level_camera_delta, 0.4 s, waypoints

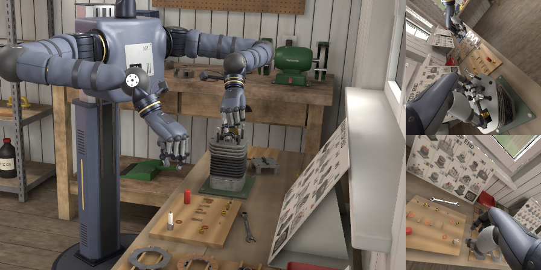R -58 437 1182, 0 100 0, 88 0 -48, 10, tips 15 29 124, 15 64 125, 7 44 74, -10 40 66, -21 39 60. L 104 447 1508, 16 99 -2, 24 -2 97, 62, tips 14 7 125, 14 -97 126, 6 -45 63, -10 -43 56, -22 -42 51. Base. Camera 608, 1 29 96, 100 -4 0

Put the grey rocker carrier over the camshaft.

R500500500t500499500i500500500m499500499r500500500l499501499 L500499500500500500507t500504499i501493499m500500507r500501504l500502505 B500500500
